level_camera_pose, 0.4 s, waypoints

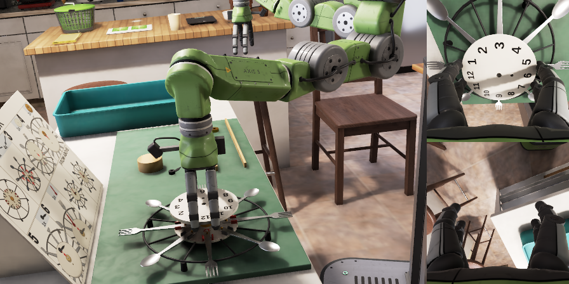R 83 377 1883, 0 100 0, -23 0 -97, 126, tips 18 -74 147, 18 74 147, -18 74 147, -18 -74 147. L -56 466 853, 0 100 0, -5 0 100, 122, tips 19 72 147, 18 -66 147, -18 -66 147, -18 71 146. Base. Camera 1362, -3 37 93, 100 8 0
R521594721500600500477500403126t500500500i500500500m500500500r500500500 L486616463500600500495500600122t500500500i500500500m500500500r500500500 B500500500

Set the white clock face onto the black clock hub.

L486619463500600500494500600107t500490503i500522504m500522503r500473505
